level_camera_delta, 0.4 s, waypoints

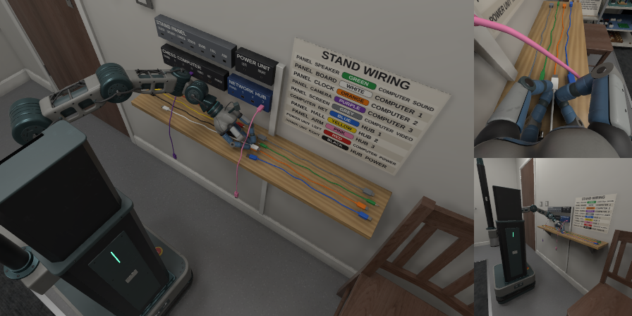R 46 895 756, 72 59 -38, -70 57 -43, 11, tips 0 -13 158, 21 0 124, 0 16 160, -13 0 160. Base. Camera 1693, 0 80 61, 100 0 0

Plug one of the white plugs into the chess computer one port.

R440420523499490499489t500500500i500500500m500495498r507500498 B500500500
